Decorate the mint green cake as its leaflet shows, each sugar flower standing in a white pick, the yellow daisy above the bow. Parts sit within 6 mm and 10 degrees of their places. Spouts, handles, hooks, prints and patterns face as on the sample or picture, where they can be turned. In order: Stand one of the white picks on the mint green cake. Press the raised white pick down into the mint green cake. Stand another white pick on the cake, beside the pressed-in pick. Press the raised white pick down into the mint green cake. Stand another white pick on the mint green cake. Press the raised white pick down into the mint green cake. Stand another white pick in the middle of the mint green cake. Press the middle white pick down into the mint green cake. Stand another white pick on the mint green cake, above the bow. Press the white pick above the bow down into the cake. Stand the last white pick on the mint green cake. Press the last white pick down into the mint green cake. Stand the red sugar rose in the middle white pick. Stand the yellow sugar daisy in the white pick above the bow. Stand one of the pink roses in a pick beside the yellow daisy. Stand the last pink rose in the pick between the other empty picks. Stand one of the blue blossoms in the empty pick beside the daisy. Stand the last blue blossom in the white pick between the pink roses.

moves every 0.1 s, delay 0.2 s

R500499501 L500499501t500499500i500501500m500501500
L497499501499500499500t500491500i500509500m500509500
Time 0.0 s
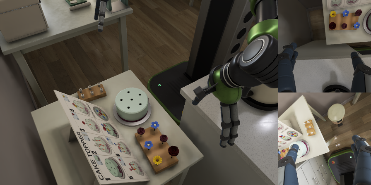C550 R459624446477592469481527594126t500425646i512574647m488574647e536560530 L546625333492598483465513593126t500575645i512426647m488426647e585555407

L492498501497499497500t500488500i500512500m500512500
L483497502494498494500t500489500i500511500m500511500
L473496503490496492500t500489500i500511500m500511500
L462493506486495490500t500489500i500511500m500511500
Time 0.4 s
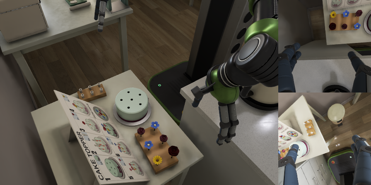C550 R459624446477592469481527594126t500425646i512574647m488574647e536560530 L544625333495598480464517592110t500564646i512437647m488437647e584555408

L453489509483494490500t500489500i500511500m500511500
R501500501 L447486513481493492500t500489500i500511500m500511500
L443482516480493495500t500489500i500511500m500511500
L442480520480493499500t500489500i500511500m500511500
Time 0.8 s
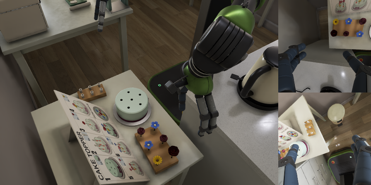C550 R458624446477592469481527594126t500425646i512574647m488574647e536560530 L530622334508593464462537585085t500552646i512449647m488449647e579555412

L442478524480493501500t500489500i500512500m500512500
L444477528482494504500t500489500i500512500m500512500
L446477531483495506500t500488500i500512500m500512500
L448476533484496509500t500488500i500512500m500512500
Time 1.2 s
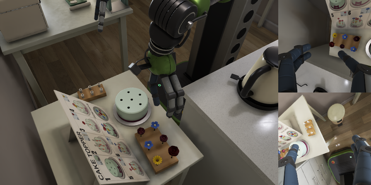C550 R459624446477592469481527594126t500425646i512574647m488574647e536560530 L511615341513582445456555571059t500539646i512463647m488463647e574556418

L451476536486496510500t500487500i500513500m500513500
L453476539487497512500t500487500i500513500m500513500
L455476541489497513500t500494498i500504499m500504499
L457476543490498514500t500486495i500511497m500511497
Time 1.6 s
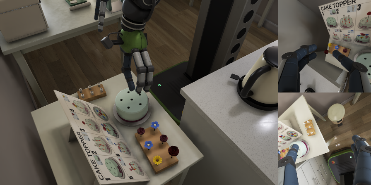C550 R459624446477592469481527594126t500425646i512574647m488574647e536560530 L493607351509573432447561558030t500524646i512477647m488477647e572556423

L459476545491499514500t500495499i500504499m500504499
L461476547492500515500t500489497i500509498m500509498
L463477549494500516500t500505502i500498501m500498501
L467478548495501516500t500505502i500498501m500498501
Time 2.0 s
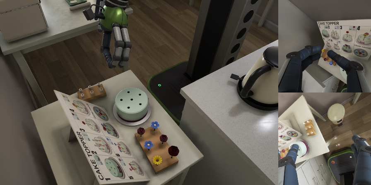C550 R459624446477592469481527594126t500425646i512574647m488574647e536560530 L478599366499565424436558550013t500515643i512484645m488484645e571557428

L471479545497501515500
L478483538498501512500
L484487529499501509500
L491492518499501506500
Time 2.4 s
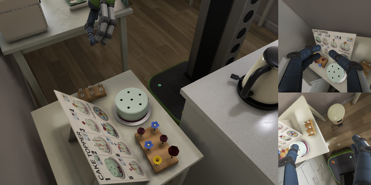C550 R459624446477592469481527594126t500425646i512574647m488574647e536560530 L468592380488560421427549548019t500519645i512483646m488483646e572557432

L496495509
hold
L500499501
hold
